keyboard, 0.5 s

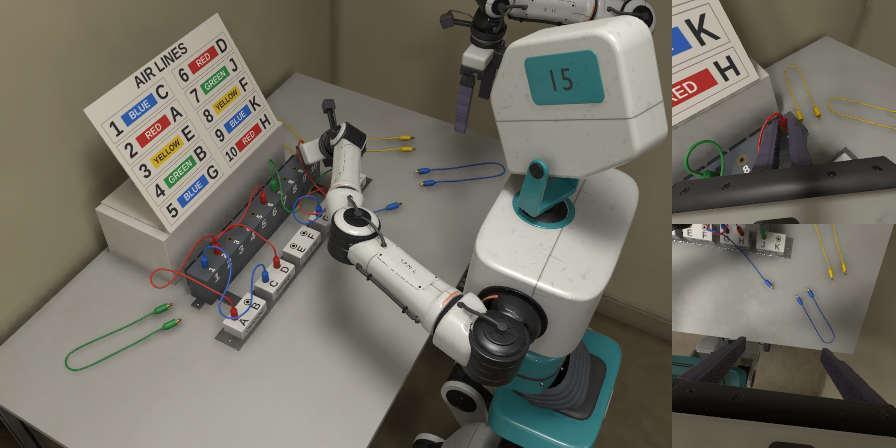R 302 869 1179, 0 100 0, 50 0 87, 128. L -67 1060 1261, -39 66 64, 86 0 51, 14. Base. Camera 1173, 1 72 69, 100 -1 0

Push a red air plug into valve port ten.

L> d1 f6 x13
